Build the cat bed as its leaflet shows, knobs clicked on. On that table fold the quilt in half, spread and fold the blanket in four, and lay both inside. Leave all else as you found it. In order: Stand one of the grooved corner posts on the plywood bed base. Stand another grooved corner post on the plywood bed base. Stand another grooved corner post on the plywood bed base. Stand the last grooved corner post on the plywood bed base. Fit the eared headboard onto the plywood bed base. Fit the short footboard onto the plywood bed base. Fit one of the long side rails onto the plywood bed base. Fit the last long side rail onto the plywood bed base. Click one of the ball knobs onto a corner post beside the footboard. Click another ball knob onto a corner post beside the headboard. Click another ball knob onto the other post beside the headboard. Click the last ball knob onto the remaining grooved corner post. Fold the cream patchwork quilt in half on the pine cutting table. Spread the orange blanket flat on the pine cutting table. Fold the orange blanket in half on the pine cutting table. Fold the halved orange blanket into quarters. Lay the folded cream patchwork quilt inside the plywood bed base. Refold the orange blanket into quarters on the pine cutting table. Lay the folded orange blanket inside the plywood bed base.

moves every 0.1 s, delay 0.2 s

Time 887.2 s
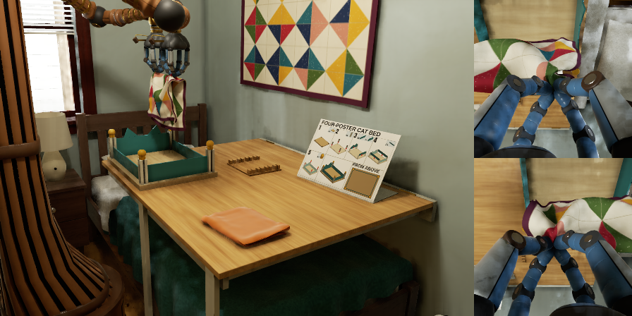C517 R432540721500600500522500598003t500487676i514500675m504509673r492498673e441482618 L404540766499600499402499521005t500514675i510496672m498489674r489505674e316477822

L498500499
hold
hold
hold
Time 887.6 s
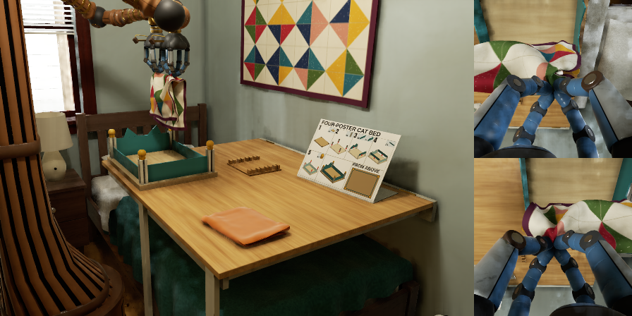C517 R432540722500600500522500598003t500487676i514500675m504509673r492498673e441482618 L404540767500600499402500521005t500514675i510496672m498489674r489505674e315477822

hold
hold
hold
hold
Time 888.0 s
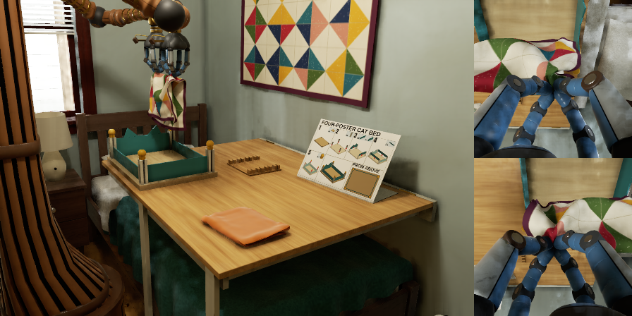C517 R432540722500600500522500598003t500487676i514500675m504509673r492498673e441482618 L404540767500600499402500521005t500514675i510496672m498489674r489505674e315477822

hold
hold
hold
hold
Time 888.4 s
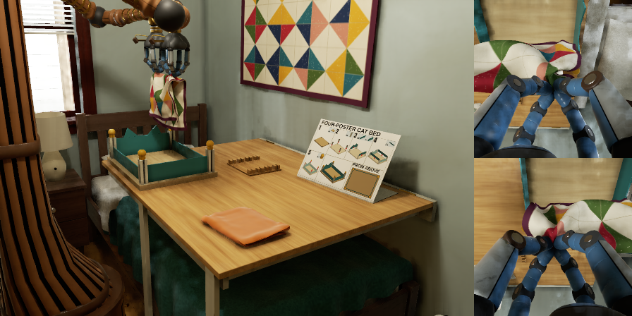C517 R432540722500600500522500598003t500487676i514500675m504509673r492498673e441482618 L404540767500600499402500521005t500514675i510496672m498489674r489505674e315477822

hold
hold
hold
hold
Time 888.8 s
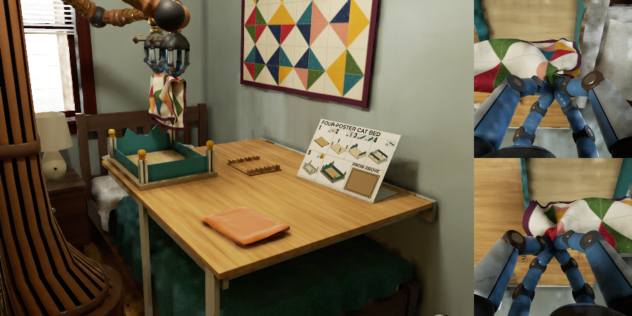C517 R432540722500600500522500598003t500487676i514500675m504509673r492498673e441482618 L404540767500600499402500521005t500514675i510496672m498489674r489505674e315477822

hold
hold
hold
hold
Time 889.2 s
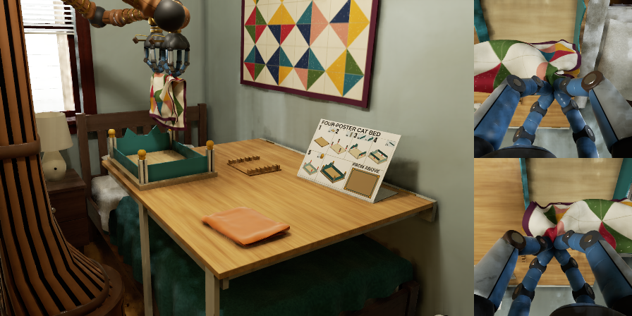C517 R432540722500600500522500598003t500487676i514500675m504509673r492498673e441482618 L404540767500600499402500521005t500514675i510496672m498489674r489505674e315477822

hold
hold
hold
hold
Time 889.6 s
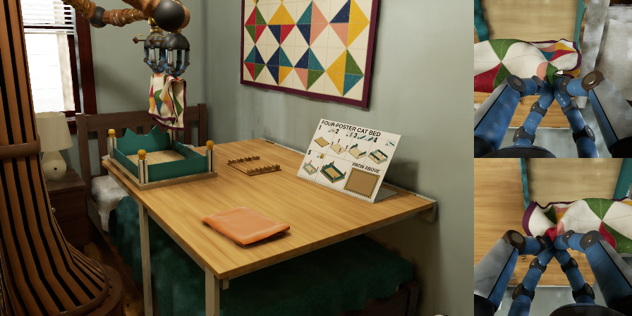C517 R432540722500600500522500598003t500487676i514500675m504509673r492498673e441482618 L404540767500600499402500521005t500514675i510496672m498489674r489505674e315477822

hold
hold
hold
hold
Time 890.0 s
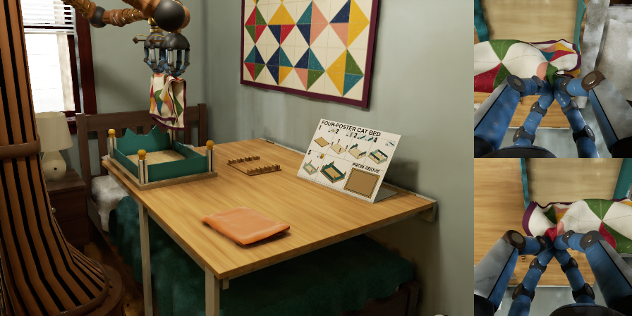C517 R432540722500600500522500598003t500487676i514500675m504509673r492498673e441482618 L404540767500600499402500521005t500514675i510496672m498489674r489505674e315477822

hold
hold
hold
hold
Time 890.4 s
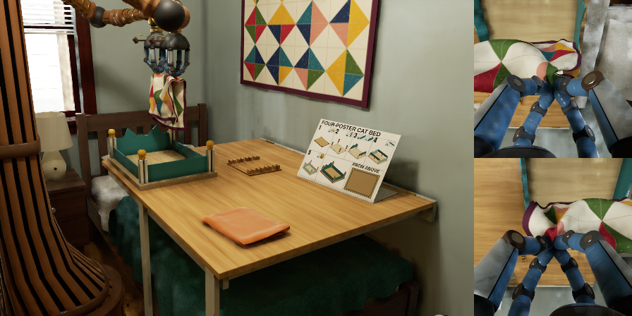C517 R432540722500600500522500598003t500487676i514500675m504509673r492498673e441482618 L404540767500600499402500521005t500514675i510496672m498489674r489505674e315477822

hold
hold
hold
hold
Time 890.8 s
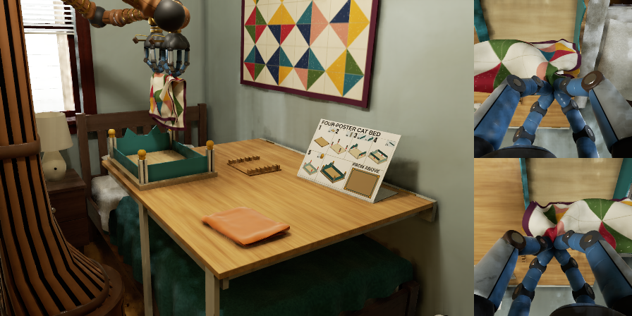C517 R432540722500600500522500598003t500487676i514500675m504509673r492498673e441482618 L404540767500600499402500521005t500514675i510496672m498489674r489505674e315477822

hold
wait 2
L498501499
R496502498 L496502497
R493505495 L494505496
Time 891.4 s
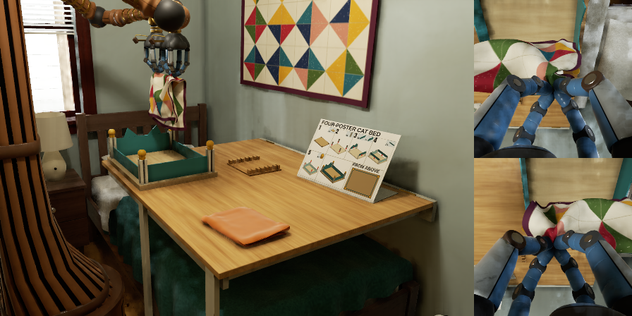C517 R432540722500600500522500598003t500487676i514500675m504509673r492498673e441482618 L404541767500600499402500521005t500514675i510496672m498489674r489505674e315477822

R490508493 L491508494
R488510491501500499500 L488510491501500499500
R485512489 L485512488
R483513487500500499500 L483513488
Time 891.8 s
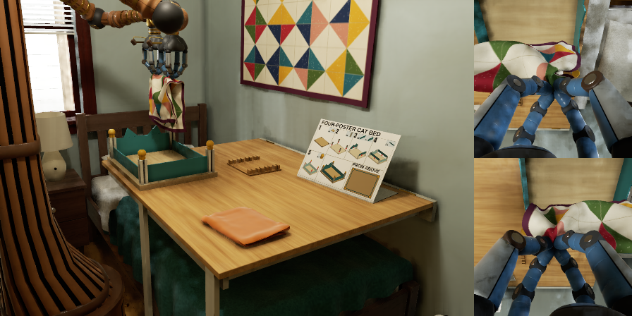C517 R428544719500600501521499598003t500487676i514500675m504509673r492498673e440485616 L400544764501600500402501520005t500514675i510496672m498489674r489505674e313480821

R483514487500500499500 L482514488501500499500
R483514488 L483514488
R483515488500500499500 L483514488e493505499
R483515488 L483514489501501499500
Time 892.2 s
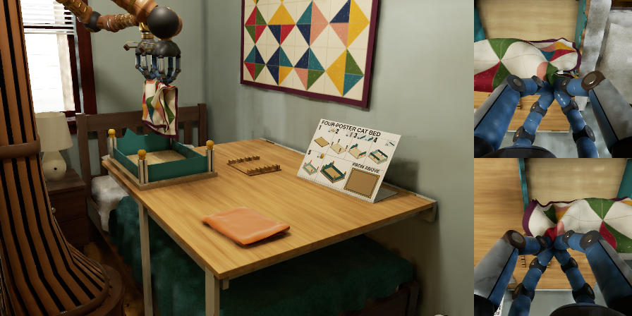C517 R421549714502600501521498598003t500487676i514500675m504509673r492498673e436490611 L393550759502600501402502520005t500514675i510496672m498489674r489505674e308485820

R484514488500500499500e496505491 L484515489
R483515488e496504491 L483515487
R483515488e495505491 L483515488
R483515488500500500500 L483515488
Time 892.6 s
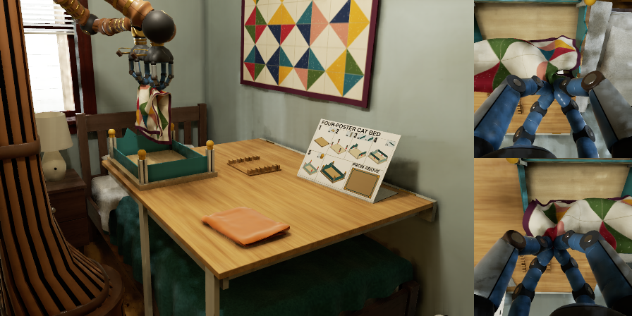C517 R414556709503600502521498598003t500487676i514500675m504509673r492498673e433493606 L386556755503600502402503521005t500514675i510496672m498489674r489505674e304488820

R484515488 L484515488
R484515488 L484515489
R484516488501500499500 L483516489500500499500
R483516489 L483515488
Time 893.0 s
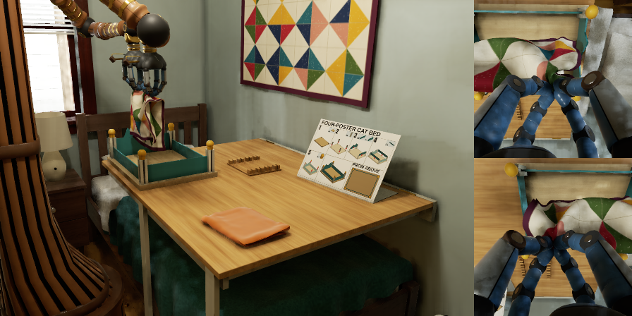C517 R407562705503600502521498598003t500487676i514500675m504509673r492498673e429496602 L379562750503600502402503521005t500514675i510496672m498489674r489505674e299492818

R483515489 L483515488
R484515488 L484516488
R484516488 L484516489501500500500
R485517489 L485517490
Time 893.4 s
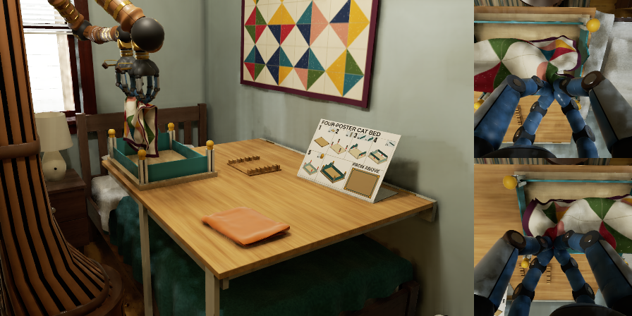C517 R400569700504600503521496598003t500487676i514500675m504509673r492498673e425499598 L372569745504600502402504521005t500514675i510496672m498489674r489505674e295495816

R487519491 L487519491
R488520492500501499500 L488520492500500499500
R489521492 L488521493
R490522494501500499500 L490522494
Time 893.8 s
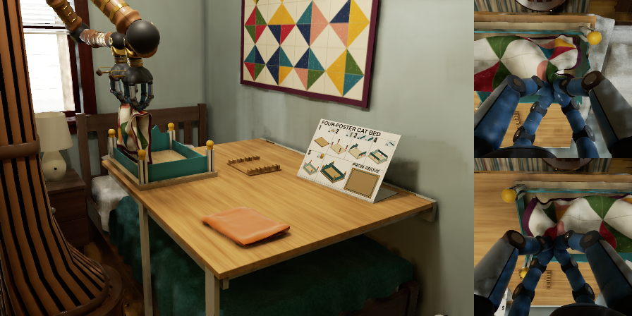C517 R394577696505600503522496598003t500487676i514500675m504509673r492498673e422502595 L366577741505600503402504521005t500514675i510496672m498489674r489505674e291498814

R494523497502500499500 L494522497501500498500
R499522499502500498500 L499522499502500498500e501503498
R504520501501500497500 L503520502502500498500e503502499
R506516504501500498500 L507517504501500497500e502501499
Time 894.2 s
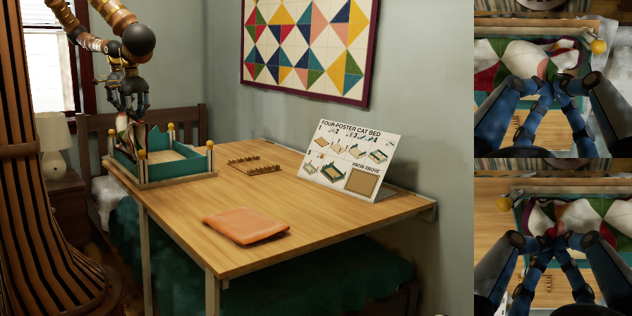C517 R392587695507600505522494597003t500487676i514500675m504509673r492498673e420504594 L364587740507600505402506521005t500514675i510496672m498489674r489505674e290501812

R506512504502500498500 L506512504501500498500
R504508503 L503508503501500498500
hold
L499501500
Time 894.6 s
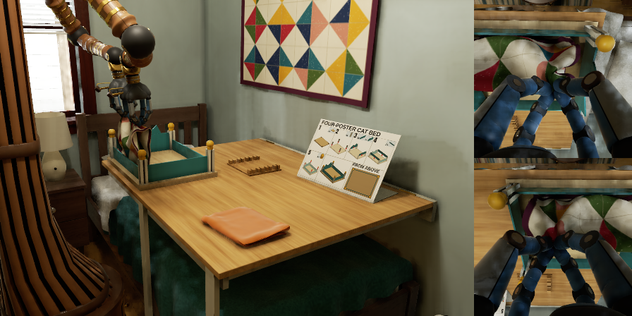C517 R395593697510599506521492597003t500487676i514500675m504509673r492498673e419505595 L367593742510599506403508521005t500514675i510496672m498489674r489505674e290502812

hold
hold
hold
hold
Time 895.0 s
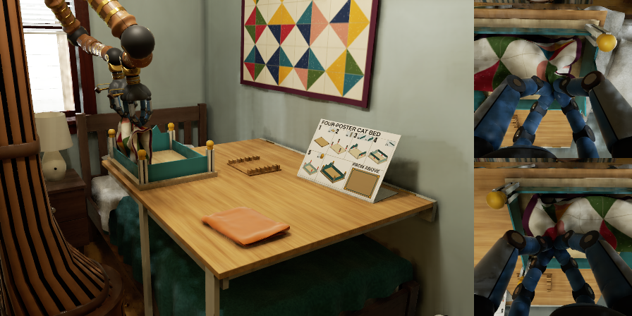C517 R395593697510599506521492597003t500487676i514500675m504509673r492498673e419505595 L367593742510599506403509521005t500514675i510496672m498489674r489505674e290502812

R500501499 L500501499
L500501498
hold
hold
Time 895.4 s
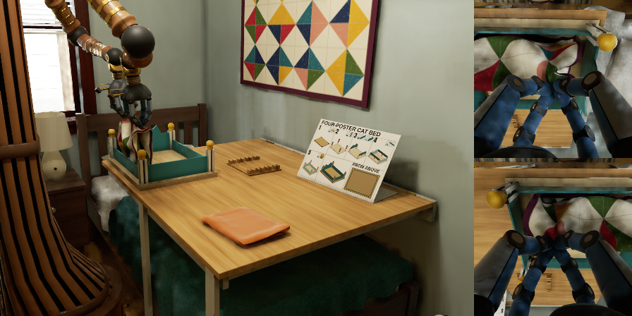C517 R395593696510599506521492597003t500487676i514500675m504509673r492498672e419505595 L367593742510599506403509521005t500514675i510496672m498489674r489505674e290502811

hold
hold
hold
hold
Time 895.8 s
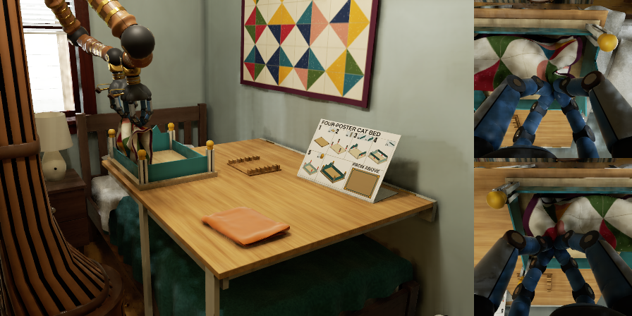C517 R395593696510599506521492597003t500487676i514500675m504509673r492498672e419505595 L367593742510599506403509521005t500514675i510496672m498489674r489505674e290502811

hold
hold
hold
hold
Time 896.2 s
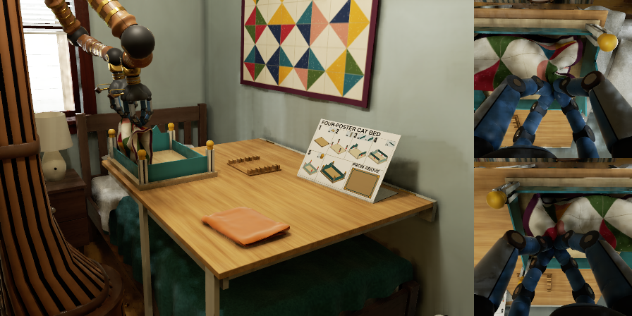C517 R395593696510599506521492597003t500487676i514500675m504509673r492498672e419505595 L367593742510599506403509521005t500514675i510496672m498489674r489505674e290502811

R500504500 L501503501
R501507501501500499500 L502506502501500499500
R503510503501500498500 L503510502
R506512504501500497500 L505512503501500498500
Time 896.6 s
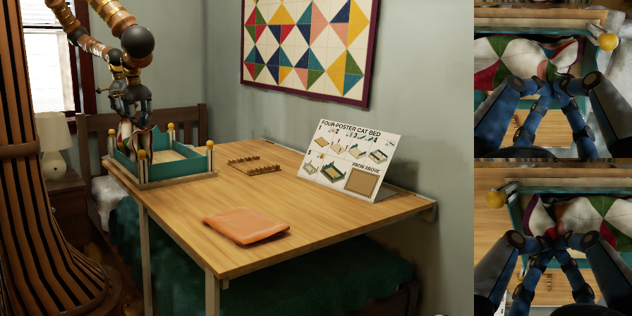C517 R396594697511599507521491597003t500487676i514500675m504509673r492498672e419505595 L368594742511599507403509521005t500514675i510496672m498489674r489505674e291502811

R508513505502500497500 L508513506502500497500
R511513507503500497500 L511513508502500497500
R513513508502500497500 L512513508502500497500
R513512508502500497500 L513512508502500496500
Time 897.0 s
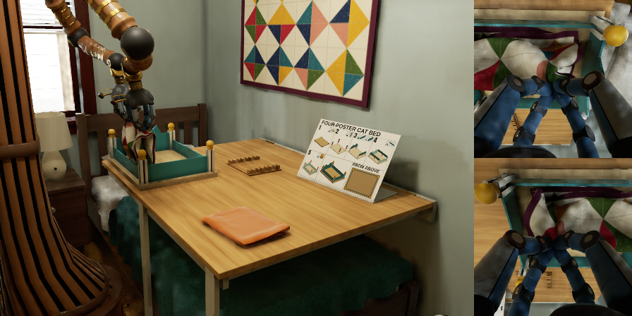C517 R400600700515598509521488597003t500487676i514500675m504510673r492498672e418506596 L372600745514599509403512521005t500514675i510496672m498489674r489505674e292504810

R513511508503500497500 L514511508502500496500
R513511508503500496500 L513510508502500496500
R513511508502500497500 L513511508502500497500
R513511508502500497500 L513512509502500497500
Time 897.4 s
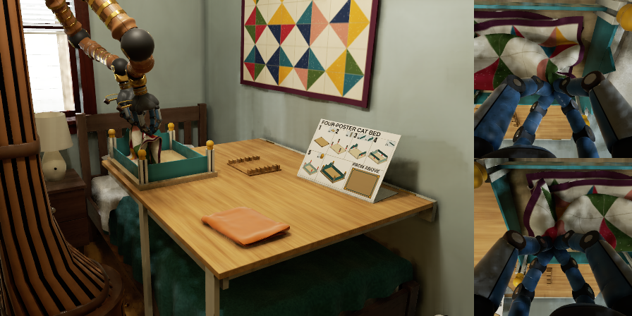C517 R407605703520597512520484597003t500487676i514500675m504510673r492498672e418508598 L379605749519597512404516522005t500514675i510496672m498489674r489505674e293505808

R514512508502500497500 L513512508502500497500
R513513508502500498500 L512513508502500498500
R512513508502500498500 L512513508501500498500
R512513508502500498500 L512513508501500497500
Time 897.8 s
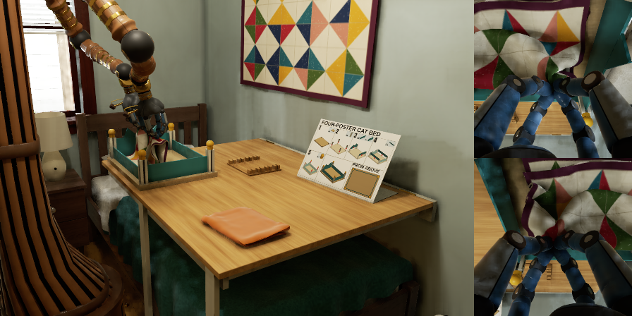C517 R413610707523596514520481596003t500487676i514500675m504510673r492498672e417509601 L385610753522596515404518522005t500514675i510496672m498489674r489505674e296507806

R512513508501500498500 L512513508501501497500
R512513507501500497500 L512513507502501497500
R512513507502500497500 L512514507
R512514507502500498500 L511514507501500498500
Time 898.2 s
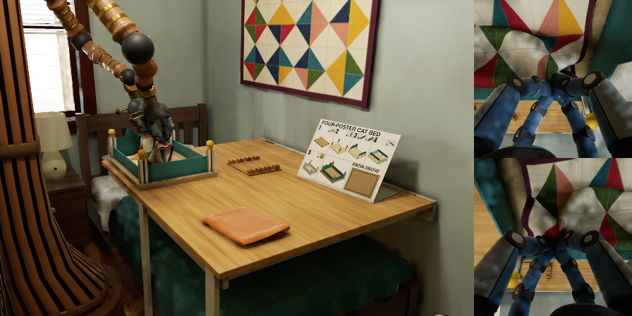C517 R419616711526595516519479596003t500487676i514500675m504510673r492498672e416511605 L391616756526595516405522523005t500514675i510496672m498489674r489505674e298509804

R511514507502500498500 L511514507501500497500
R511514507502500498500 L511514507
R510513506 L510513506501500498500
R508511505501500498500e502500508 L508511505502500498500e508501497
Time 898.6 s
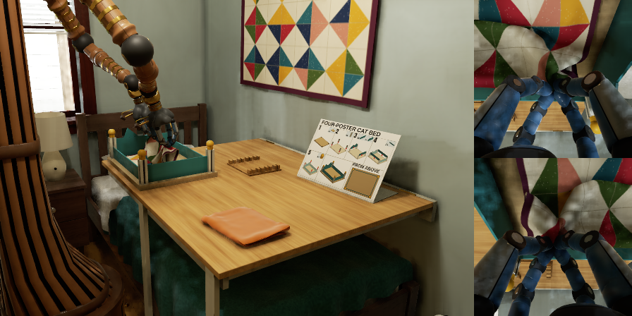C517 R425622714529594518518476595003t500487676i514500675m504510673r492498672e415513608 L397622760528594517406524523005t500514675i510496672m498489674r489505674e301511801

R506509504 L506508503501500498500
R504506502501500499500 L504506503
R501503501
L499501500
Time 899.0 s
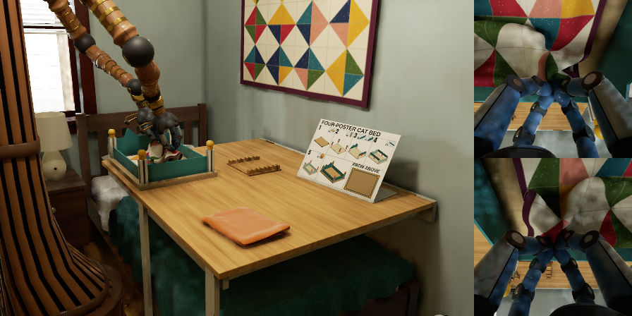C517 R428626716530594519518475595003t500487676i514500675m504510673r492498672e415513611 L400626761530594519406525523005t500514675i510496672m498489674r489505674e303511799

R499500499
hold
hold
R501503500 L501503501501500499500
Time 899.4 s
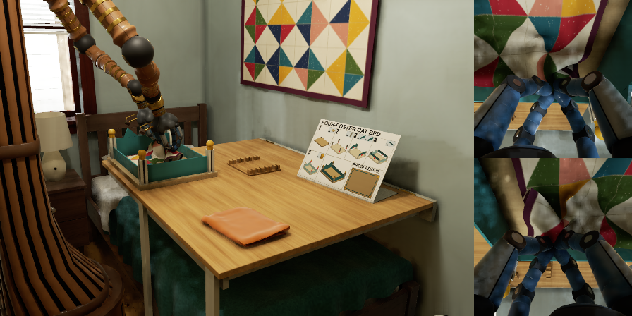C517 R428626716530593519518475595003t500487676i514500675m504510673r492498672e415514611 L401626762530594519406525523005t500514675i510496672m498489674r489505674e303512799

R503505501501500499500 L502505502
R505507503501500498500 L504507504501500498500
R508509504501500498500 L506509506502500498500
R510511504502500498500 L508512507502500498500
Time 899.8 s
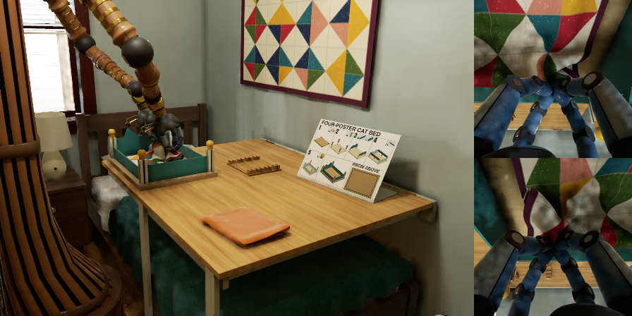C517 R430628717532593520517474595003t500487676i514500675m504510673r492498672e414514612 L402628763532593520407527524005t500514675i510496672m498489674r489505674e303513798

R511513504502500497500 L509513507502500497500
R511514505502500497500 L509513508502500496500
R510514505502500497500 L508514508502500496500
R509514505502500496500 L508514507502500496500
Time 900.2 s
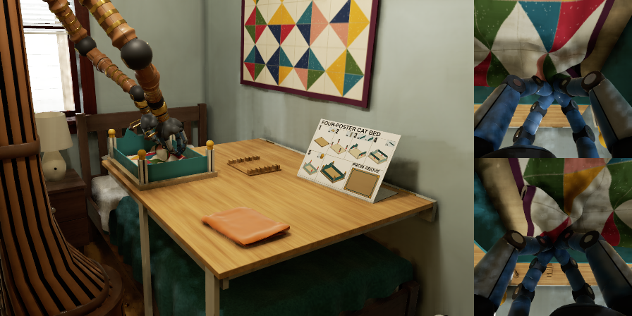C517 R436634719535591522516471594003t500487676i514500675m504510673r492498673e412516615 L406633766535591522408530524005t500514675i510496672m498489674r489505674e305515794

R509514505503500495500 L508514506503500496500
R508513505503500496500 L508513506503500496500
R507511504503500497500 L507511504502500496500
R505508503502500497500 L504509503502500497500
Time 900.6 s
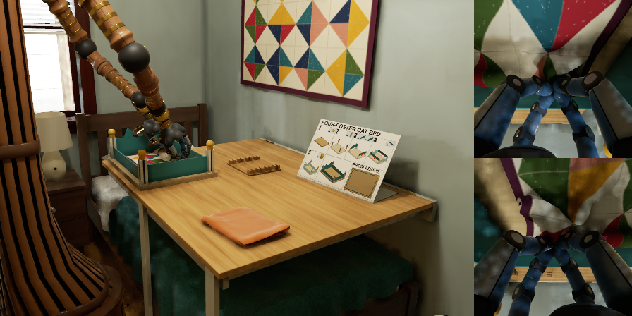C517 R439639722539589524515468593003t500487676i514500675m504510673r492498673e409519618 L410639769539588525409533525005t500514675i510496672m498489674r489505674e306517791

R503506501 L502506503
R501503500 L501503501
Le504497502
hold
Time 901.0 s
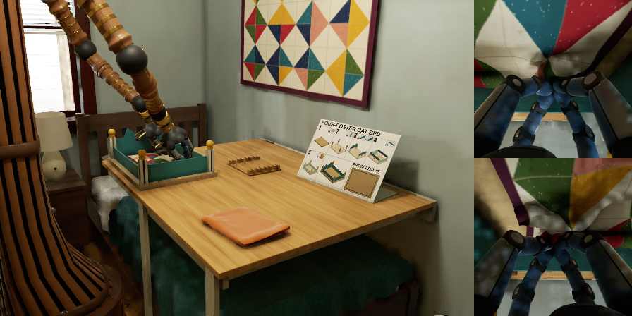C517 R442642723542587526514465593003t500487676i514500675m504510673r492498673e407521620 L413642771542587527410535526005t500514675i510495672m498489674r489505674e307519787

hold
R500501499t500517489m496478484r521502485 L499501501i479504485m502523483r524496483
R501500498t500507494i485500489m496489491r510502492 L498500502t500494495i490504493m502512491r512496491
R502500498t500488500i508500499m496512501r486502502 Lt500512501i512504502m502489501r489496501
R502500497t500479502i524500503m496526505r470502506 L498500502t500523504i528504506m502473505r474496504
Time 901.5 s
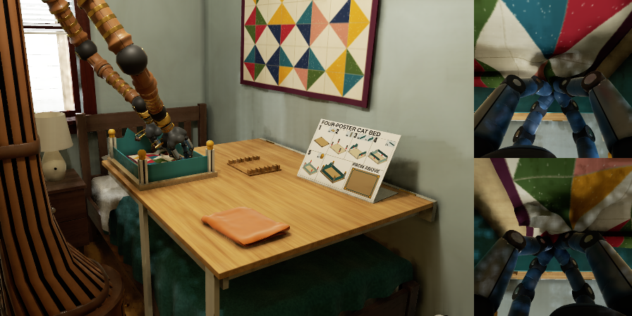C517 R442642723542587526514465593003t500487676i514500675m504510673r492498673e407520620 L413642771542587527410536526005t500514675i510495672m498489674r489505674e308519787

R501500497t500480503i528500505m497531507r469502507 L498500502t500523504i531504507m501469506r469495506
R500499498t500482503i521499504r478501504 L499500502t500517503i522502505m500478505r477498505
R501500498i509499502m500510502 L499500502t500507501i509501502m500491502r490499502
R501500498t500495501i502500500r497500500 L498500502i502500500m500498500
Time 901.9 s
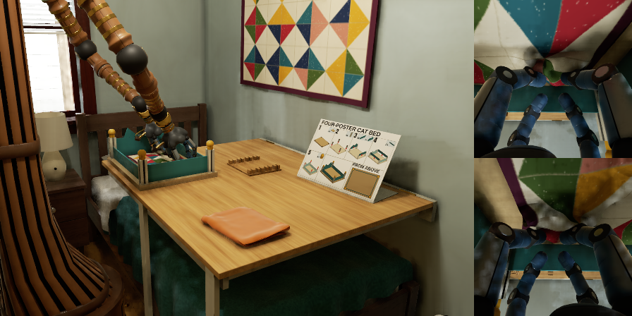C517 R443642722542587526514465593049t500467677i537501678m500535678r464500678e407520619 L412642772542587527410536526054t500537678i537500678m500463678r464500678e307519788

R501500498 L498500501
R501500497 L498500502
R501500497 L498500502t500501500
R500500498 L499500502
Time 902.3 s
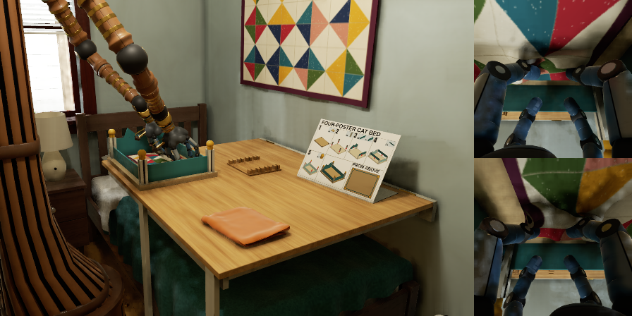C517 R444642721542587526514465593062t500459679i541500679m500540679r459500678e408520619 L412642773542587527410536526062t500541679i540500679m500459679r459500679e307518789

R500500499 L499500501
hold
hold
hold
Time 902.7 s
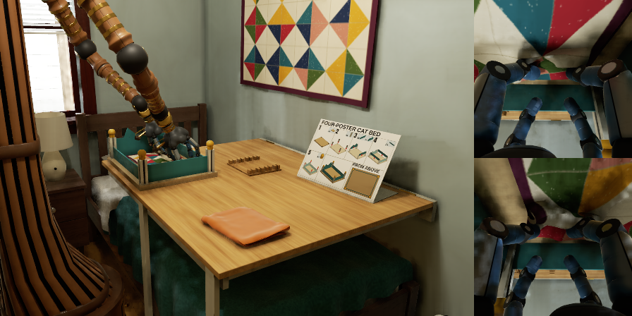C517 R445641721542587526514465593062t500459679i541500678m500540679r459500678e408520618 L412641774542587527410536526062t500541679i540500679m500459679r459500679e307518789

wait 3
R498495499 L498495499
R496489498e507494494 L496489498
R495482496e510492489 L495482497
R494476495e511490486 L494476495t500499500
R492472495499500502500e514487487 L492472494499500502500
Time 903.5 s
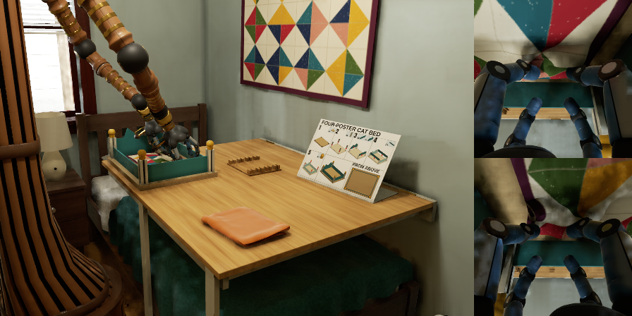C517 R444638720542587526514465593062t500459679i541500678m500540679r459500678e410518615 L411638773542587527410536526063t500541679i541500679m500459679r459500679e304517792

R490470494497500505500e518484490 L491469493497500505500
R489469493494501509500e523480494 L490469492494500509500
R488469492492501512500 L489469492492500512500
R487469492491500513500 L488469491491501513500e513474523
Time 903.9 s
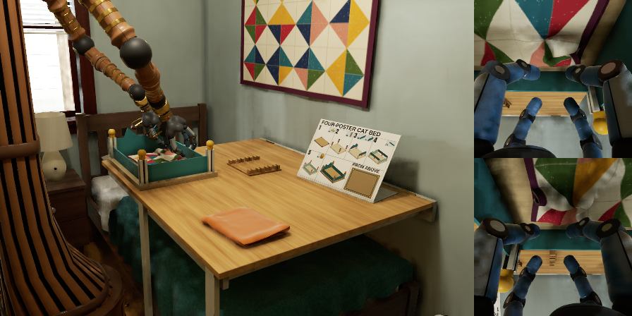C517 R440625718538590524516469594062t500459679i541500678m500540679r459500678e416512609 L407625770538589524409532525062t500540679i541500679m500459679r459500679e302510800

R486468492491500514500 L488468490491501514500
R485468491491500514500 L487468489491501514500
R485468491491500514500 L487468488491501514500
R485468491491500514500 L488468489491500514500
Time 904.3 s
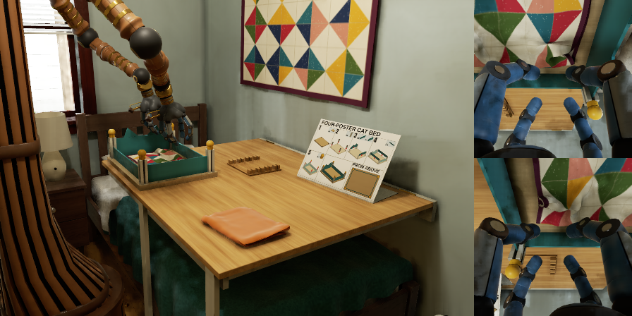C517 R433611714519597512521483596062t500459679i541500678m500541679r459500678e425503608 L401611766520597512404517523062t500540679i541500679m500459679r459500679e306501809

R485468492491501513500 L488469489491500514500
R487472493491501512500 L489472490492501512500e514484508
R489476494492500511500 L491476491493501511500
R491482496495500509500e510489508 L493482494494500509500
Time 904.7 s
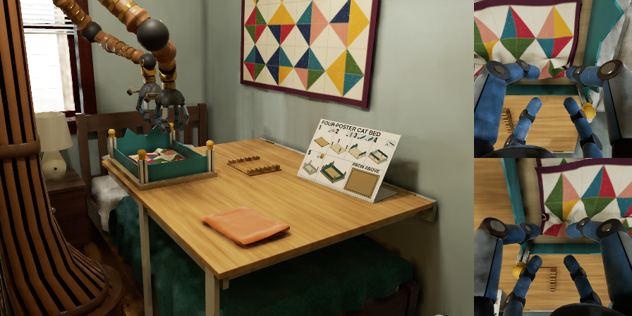C517 R426597710500600500523500597062t500459679i541500678m500541679r459500678e430497610 L395597761500600500403500523062t500540679i541500679m500459679r459500679e310494813

R493488497496500506500e507492506 L495488495496500506500
R497494498e504496505 L497493497498500503500
R498498498
hold
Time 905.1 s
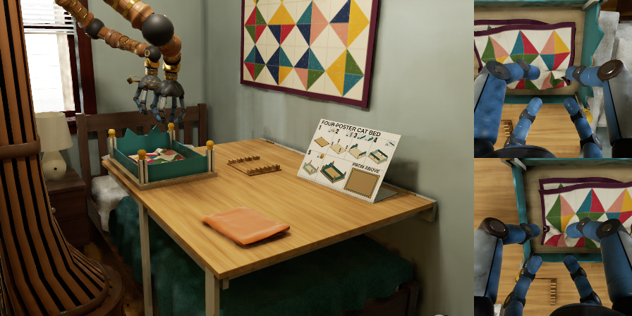C517 R423590708489599493522509597062t500459679i541500678m500541679r459500678e432495611 L392589759489599493403491524062t500540679i541500679m500459679r459500679e312492814

hold
R499502500
R499505500e501503502 L499505500e503502500
R499510500e501509502 L499511500e502509500
